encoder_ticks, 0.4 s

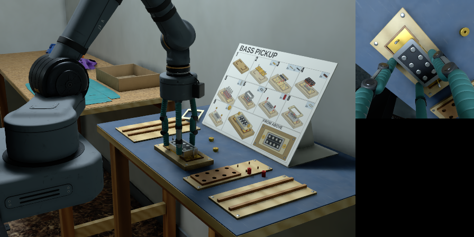R joints -62 54 28 117 -10 40 87, 461 187 40, 1 1 -100, 100 1 1, 68. Torso joints 732. Base. Camera -104 -839 493, 46 83 -31, 88 -48 -1
1344,2659,2367,3380,1937,2501,3035,68,732,0,0,2048

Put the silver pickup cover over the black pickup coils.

1346,2658,2370,3379,1939,2503,3033,83,732,0,0,2048
